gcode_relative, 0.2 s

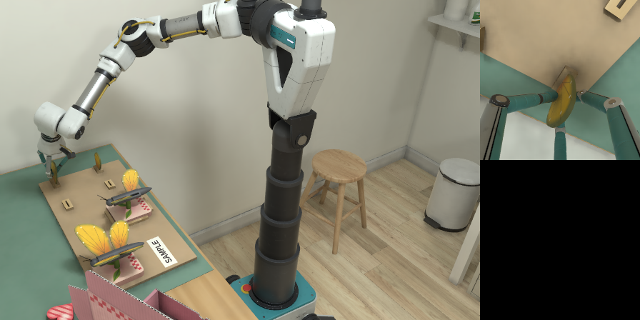R 655 -472 67, 7 -40 -91, 100 9 4, 2, tips 0 -9 199, 5 4 199, -5 4 200. Base. Camera 762 997 1027, -42 -72 -55, -87 49 4

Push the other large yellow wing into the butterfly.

G91 G1 X0.0 Y0.0 Z0.0 A0.0 B0.0 C0.0 S20.7
M100 (thumb) 0.0 10.3 -4.8
M100 (index) -14.0 -8.2 -8.1
M100 (middle) 13.4 -8.1 -8.0
